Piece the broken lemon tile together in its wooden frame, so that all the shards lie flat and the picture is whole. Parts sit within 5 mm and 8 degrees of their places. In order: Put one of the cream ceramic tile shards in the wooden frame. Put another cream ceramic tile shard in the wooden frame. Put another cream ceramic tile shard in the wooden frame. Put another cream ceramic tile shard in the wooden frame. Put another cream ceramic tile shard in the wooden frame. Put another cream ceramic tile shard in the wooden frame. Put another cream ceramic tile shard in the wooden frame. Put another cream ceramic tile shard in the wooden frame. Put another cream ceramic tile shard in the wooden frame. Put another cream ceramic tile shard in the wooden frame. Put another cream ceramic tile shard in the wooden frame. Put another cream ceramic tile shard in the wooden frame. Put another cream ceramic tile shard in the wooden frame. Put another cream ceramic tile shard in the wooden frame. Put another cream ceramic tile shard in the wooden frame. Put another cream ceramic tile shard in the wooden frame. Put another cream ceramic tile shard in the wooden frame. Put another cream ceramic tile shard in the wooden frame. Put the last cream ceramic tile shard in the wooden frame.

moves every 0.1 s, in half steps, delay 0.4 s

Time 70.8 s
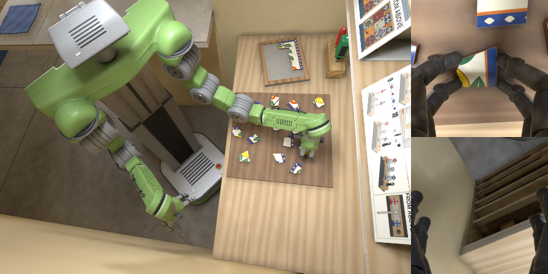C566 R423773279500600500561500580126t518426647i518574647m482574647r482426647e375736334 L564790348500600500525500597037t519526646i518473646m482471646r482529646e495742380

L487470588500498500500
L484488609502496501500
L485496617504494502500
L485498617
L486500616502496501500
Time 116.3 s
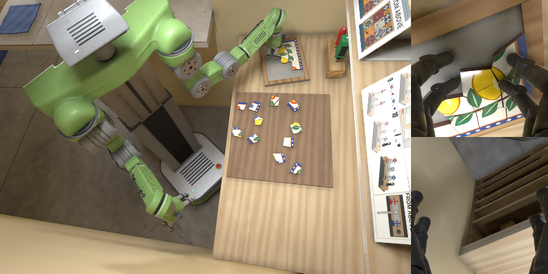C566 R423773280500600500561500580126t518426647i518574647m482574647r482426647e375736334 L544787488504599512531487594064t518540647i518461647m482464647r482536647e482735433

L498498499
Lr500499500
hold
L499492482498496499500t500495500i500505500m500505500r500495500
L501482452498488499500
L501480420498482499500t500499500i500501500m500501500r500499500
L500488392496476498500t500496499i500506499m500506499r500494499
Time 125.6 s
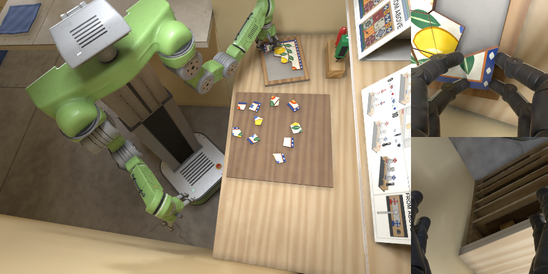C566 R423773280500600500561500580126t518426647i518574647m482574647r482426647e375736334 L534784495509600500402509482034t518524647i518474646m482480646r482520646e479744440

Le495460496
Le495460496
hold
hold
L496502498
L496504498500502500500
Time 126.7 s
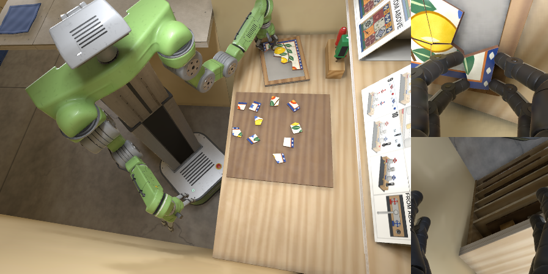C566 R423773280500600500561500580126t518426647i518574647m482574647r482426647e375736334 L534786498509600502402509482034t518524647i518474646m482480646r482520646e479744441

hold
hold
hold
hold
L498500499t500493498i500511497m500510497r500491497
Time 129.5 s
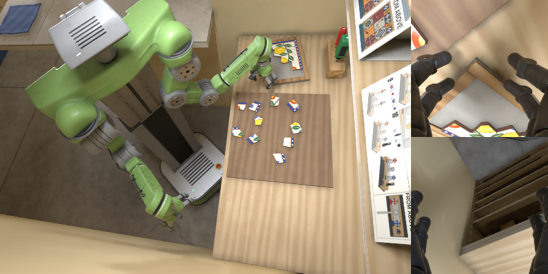C566 R423773279500600500561500580126t518426647i518574647m482574647r482426647e375736334 L526782436506600502435503576064t518540646i518460647m482460646r482540646e456749408

L514498384500556500500
L496498381500556500500
L482498379500558500500
L473498380500558500500
L462498384499556502500
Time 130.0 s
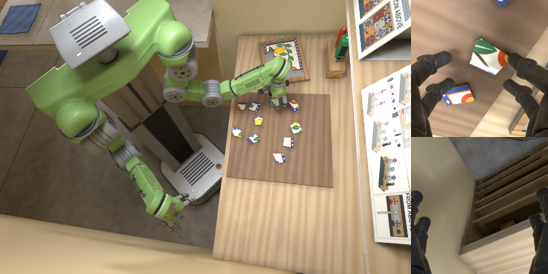C566 R423773280500600500561500580126t518426647i518574647m482574647r482426647e375736334 L539782404504600501488499599064t518540646i518460647m482460646r482540646e465746403

L454500387498556504500
L449500389499556502500
L444498391499556502500
L435498396499558502500
L429498400498558504500
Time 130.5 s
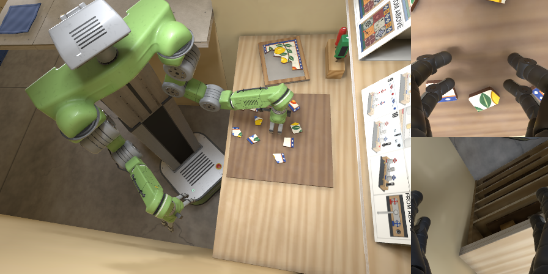C566 R423773279500600500561500580126t518426647i518574647m482574647r482426647e375736334 L534782375503600501534497594064t518540646i518460647m482460646r482540646e464745398

L420498407498556504500
L414498420499556502500
L408500461497554501500
L406500501497550503500
L421500523498540504500
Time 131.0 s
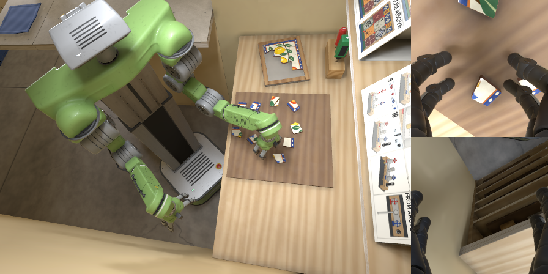C566 R423773279500600500561500580126t518426647i518574647m482574647r482426647e375736334 L519782346502600501577498563064t518540646i518460647m482460646r482540646e461743391

L442498523498530504500
L470500513499516502500
L491502505
hold
L500500500
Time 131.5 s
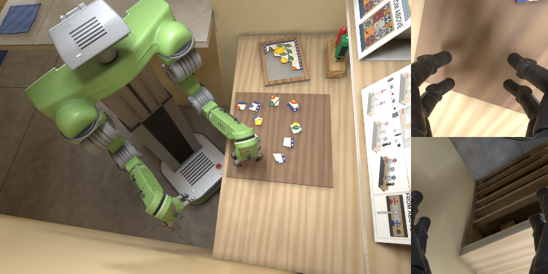C566 R423773279500600500561500580126t518426647i518574647m482574647r482426647e375736334 L495782338501600500598499520064t518540646i518460647m482460646r482540646e450743398

B499501501
B494506508
B483515522
B471524536
B462531547
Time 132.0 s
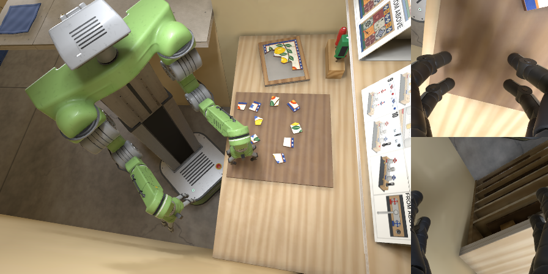C566 R423773279500600500561500580126t518426647i518574647m482574647r482426647e375736334 L493782339500600500599500515064t518540646i518460647m482460646r482540646e449743399

Le503482499 B457535553
B457535553
B461531548
Le503482499 B470524538
B481516525
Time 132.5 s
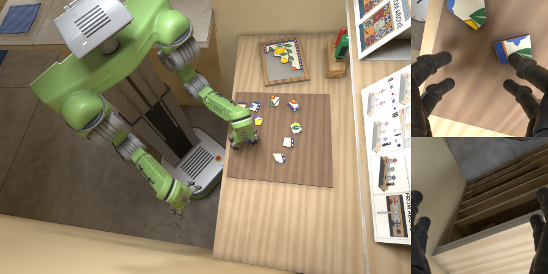C566 R433774296500600500552500585126t518426647i518574647m482574647r482426647e379736347 L496782363500600500597500525064t518540646i518460647m482460646r482540646e446743419

hold
hold
hold
hold
hold
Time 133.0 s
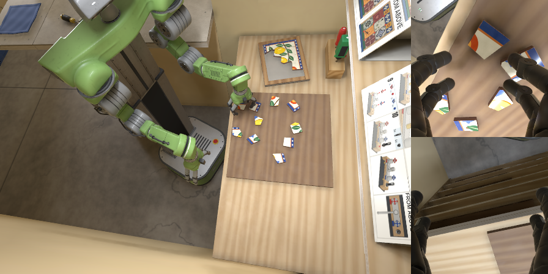C566 R444773330500600499538501593126t518426647i518574647m482574647r482426647e384736369 L496782406501600499591500540064t518540646i518460647m482460646r482540646e439742451

Le499482502
hold
hold
hold
Le499482502
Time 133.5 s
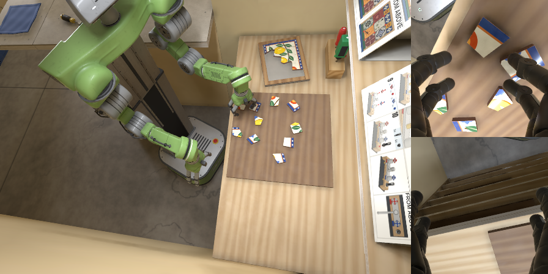C566 R445773328500600500538500592126t518426647i518574647m482574647r482426647e384736369 L496782404500600500592500540064t518540646i518460647m482460646r482540646e439742451

hold
hold
L493498482500506500500
L486498457500514500500
L477498436500520500500
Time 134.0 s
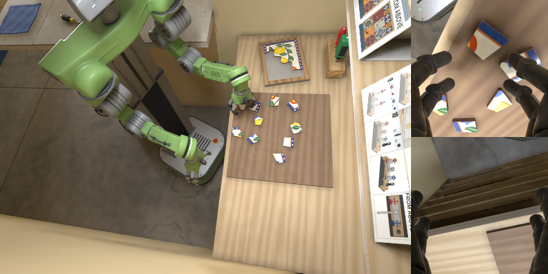C566 R445773328500600500538500592126t518426647i518574647m482574647r482426647e384736369 L496782404500600500592500540064t518540646i518460647m482460646r482540646e439742451

L469498424500524500500
L469498419497524501500
L471498425497522501500
L476498440498518499500
L482498460498514499500
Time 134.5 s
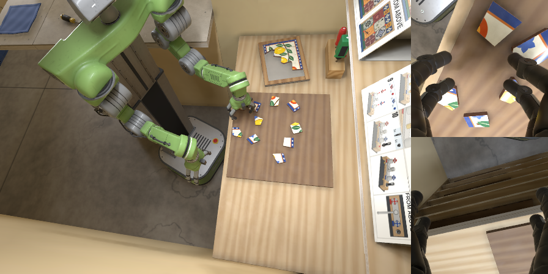C566 R445773328500600500538500592126t518426647i518574647m482574647r482426647e384736369 L494782396500600500595500532064t518540646i518460647m482460646r482540646e441742447

L491498481497508501500
hold
L499500502
hold
hold
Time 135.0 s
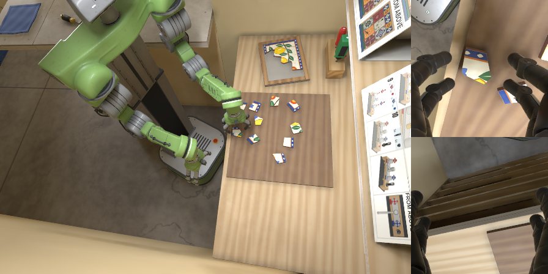C566 R445773328500600500538500592126t518426647i518574647m482574647r482426647e384736369 L487782377500600501599500513064t518540646i518460647m482460646r482540646e445741438

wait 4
Lt500493500i500505500m500505500r500496500
hold
Lt500493500i500505500r500496500
Lt500494500i500505500r500497500
Lt500494500i500505500
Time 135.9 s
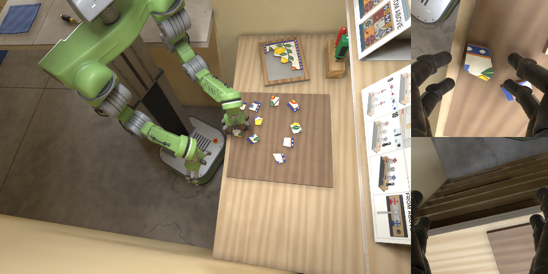C566 R445773328500600500538500592126t518426647i518574647m482574647r482426647e384736369 L487782377500600500599500512064t518540646i518460647m482460646r482540646e446741438

Lt500494500
Lt500495500i500504500
hold
hold
hold
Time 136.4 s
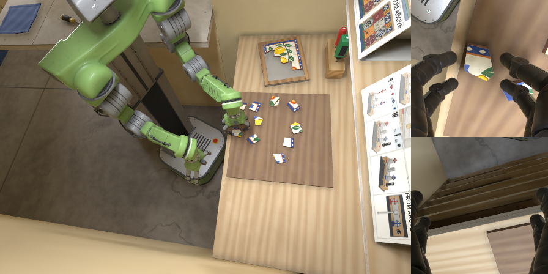C566 R445773328500600500538500592126t518426647i518574647m482574647r482426647e384736369 L487782377500600500599500512047t518529647i518467647m482465646r482535646e446741438

L498522504
L498544504500498500500
L498542504
L499526502
hold
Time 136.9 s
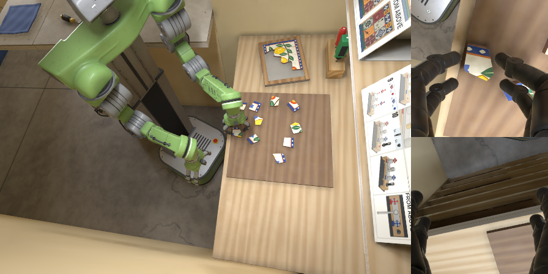C566 R445773328500600500538500592126t518426647i518574647m482574647r482426647e384736369 L487782377500600500599500512038t518525646i518471647m482465646r482535646e446741438

L499502502
hold
hold
Lt500495500i500505500m500505500r500495500
L499498502
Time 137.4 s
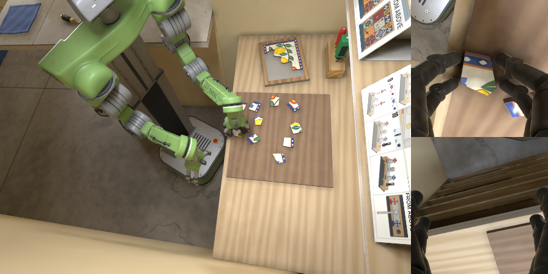C566 R445773328500600500538500592126t518426647i518574647m482574647r482426647e384736369 L487790377500600500599500513038t518524646i518471647m482465646r482534646e445746439

Lt500495500i500505500m500501500
L499500502t500495500i500505500r500496500
Lt500498500i500501500m500498500r500496500
Lt500501500r500496500
Lr500499500
Lt500495499i500508498m500506499r500497499
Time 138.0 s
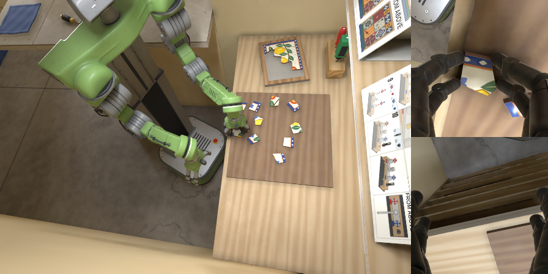C566 R445773328500600500538500592126t518426647i518574647m482574647r482426647e384736369 L487790377500600500599500513029t518520647i518475647m482468647r482530646e445746439

L499498502t500492498i500512497m500511498r500491498
L499486502t500489496i500515495m500515497r500487496
L502472505500498500500m500513497r500488497
L512462529502488501500i500512496
L524460556502478501500t500495499i500507499m500507499r500494499
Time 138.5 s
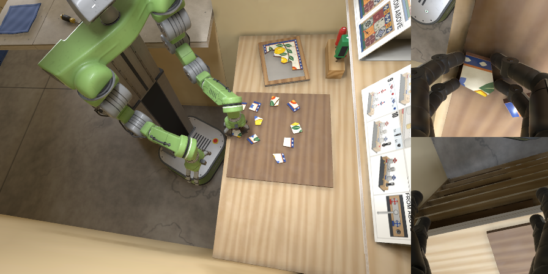C566 R445773328500600500538500592126t518426647i518574647m482574647r482426647e384736369 L487790377500600500599500513027t518519647i518476647m482468646r482527646e445746439

L540472580503466499500t500496500r500496500
L541490576504466500500t500504504i500496504m500498503r500503504
L524500541t500503504i500497504m500499503r500502504
L507500509t500501502i500498503m500500502r500500502
Lt500496501i500502501m500503501r500496501
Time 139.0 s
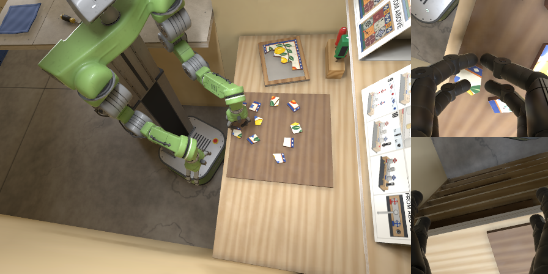C566 R445773328500600500538500592126t518426647i518574647m482574647r482426647e384736369 L491782385500600500597500525000t518507643i518491642m482482643r482514643e445743441

L498498499500500500500t500495500i500504500m500504500r500495500
Lt500496500i500505500m500504500r500495500
Li500505500m500505500r500494500
L498500504i500505500m500504500r500495500
Lm500505500r500495500
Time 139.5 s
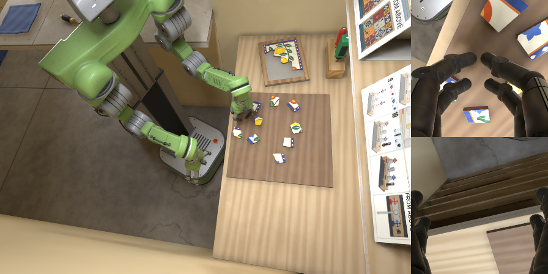C566 R445773328500600500538500592126t518426647i518574647m482574647r482426647e384736369 L496782393499600502593500536002t518507647i518489646m482483646r482514647e444742444

Lm500505500r500496500
L495500496500502500500t500504500i500497499m500501500r500503500
L486500481498508499500t500510500i500491499m500494500r500510500
L475498466498514499500t500514499i500486499m500488500r500515499e499494493
L466498453498518499500t500517500i500483500m500484500r500518500e499492487
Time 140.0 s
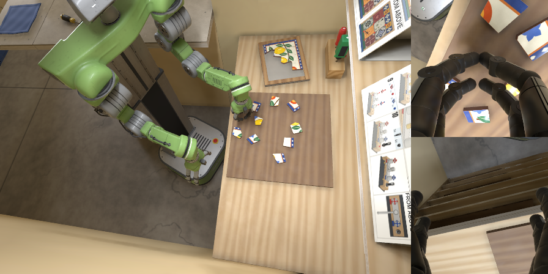C566 R445773328500600500538500592126t518426647i518574647m482574647r482426647e384736369 L496782393499600502593500536000t518506647i518493648m482489646r482506647e444742444

L464500448498520499500t500517500i500482500m500482500r500519500e501498483
L469500456498516499500t500518500i500481500m500481500r500519500e501504483
L477498468498512499500t500513500i500486500m500486500r500514500e501502487
L487498486i500491500e500502496
hold
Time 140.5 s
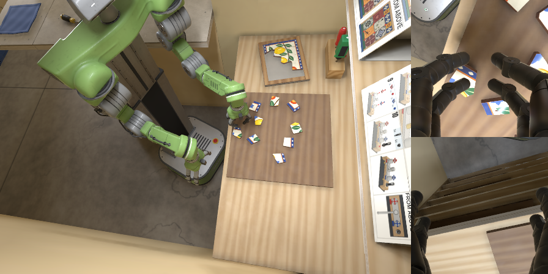C566 R445773328500600500538500592126t518426647i518574647m482574647r482426647e384736369 L490782384500600501597500525029t518523647i518478647m482478647r482522647e444741442

hold
hold
L500522504498504499500t500496500i500503500m500503500r500497500
L502542505498506499500t500495500i500505500m500505500r500495500
L500540504t500495500
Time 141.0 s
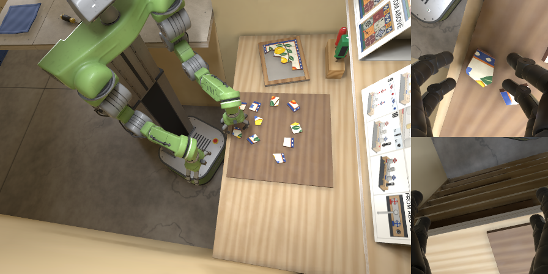C566 R445773328500600500538500592126t518426647i518574647m482574647r482426647e384736369 L486782378500600500598500518061t518539647i518461647m482462647r482538647e444741439

L499524502i500504500r500496500
L499510502500500500500t500493499i500509499m500509499r500491499
L499502502t500499500i500501500m500501500r500499500
Lt500501500
hold
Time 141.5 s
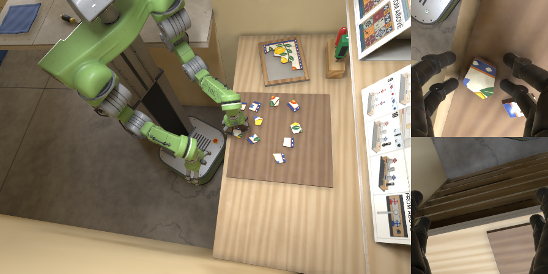C566 R445773328500600500538500592126t518426647i518574647m482574647r482426647e384736369 L487790379500600500599500515052t518534647i518466647m482466647r482534647e444746441

Lm500504500r500496500
Lm500504500r500496500
Lr500496500
Lm500504500r500496500
Lr500496500
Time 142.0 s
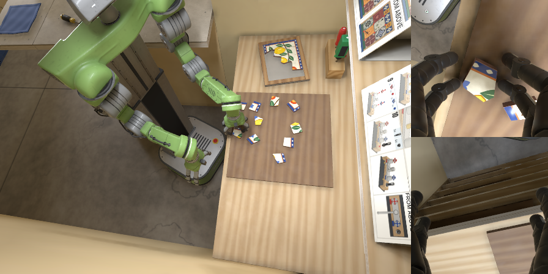C566 R445773328500600500538500592126t518426647i518574647m482574647r482426647e384736369 L487790379500600500599500515050t518533647i518467647m482468647r482532647e444746441

Lr500496500
Lm500504500r500495499
Lr500494499
Lm500505499
Lm500506499
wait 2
L499486502
L501472507500498500500
L512462529500486500500
L525462554502472501500
L547474574504456502500
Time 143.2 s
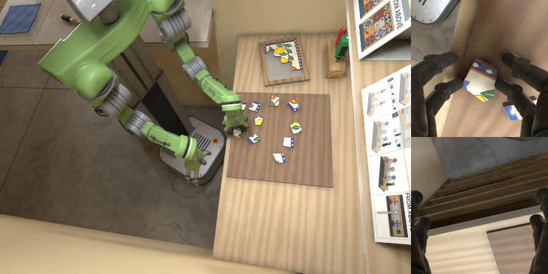C566 R445773328500600500538500592126t518426647i518574647m482574647r482426647e384736369 L487790379500600500599500515050t518533647i518467647m482471647r482528647e444746441

L569490584504446502500
L585498571504442502500e526492500
L591500556506442501500
L588500559507442499500
L579500570505442498500
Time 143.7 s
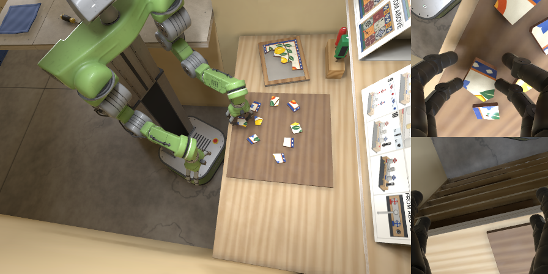C566 R445773328500600500538500592126t518426647i518574647m482574647r482426647e384736369 L494782392499600501592500540050t518533647i518467647m482472647r482528647e444742444

L566498589505442498500
L554496603505442498500
L542498611506442496500
L536500615508444497500
L527500616508442497500
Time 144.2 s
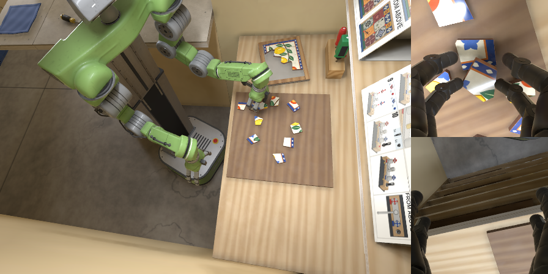C566 R445773328500600500538500592126t518426647i518574647m482574647r482426647e384736369 L517782410497600504558499581050t518533647i518467647m482472647r482528647e453741443

L521500615508442497500
L511500618508442497500
L504498619508444497500
L497498614508446497500
L494498606508448497500
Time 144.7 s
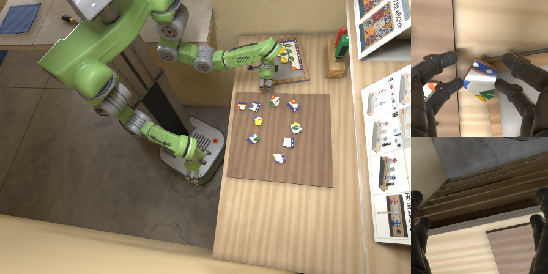C566 R445773328500600500538500592126t518426647i518574647m482574647r482426647e384736369 L527782441496600507507494600050t518533647i518467647m482472647r482528647e457741449

L502506583508458497500
L512512559506472496500
L511508531503486497500
hold
hold
